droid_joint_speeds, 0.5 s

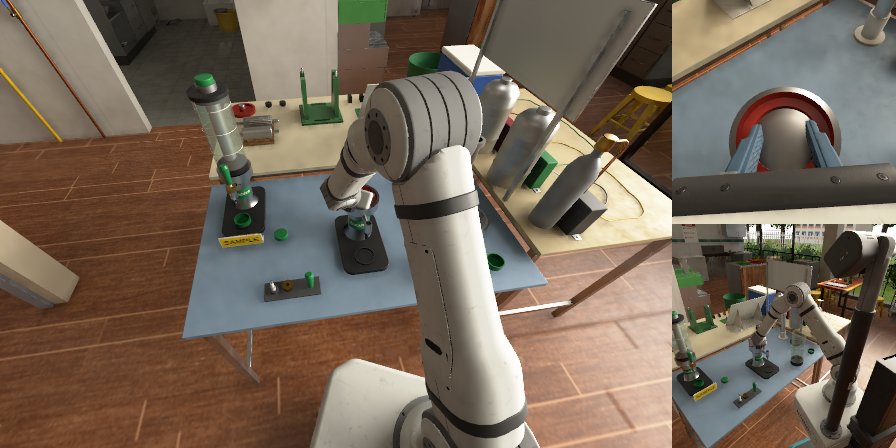R joints -36 37 111 -96 32 -47, 622 263 937, 71 -13 -69, -18 -98 0, 47. Torso joints 516. Base. Camera -2 170 1544, 63 17 -76, 26 -96 0

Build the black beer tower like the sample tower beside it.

[-0.06, -0.14, 0.12, 0.05, 0.01, -0.05, 0.67, 0.000, 0.000, 0.000, 0.000]
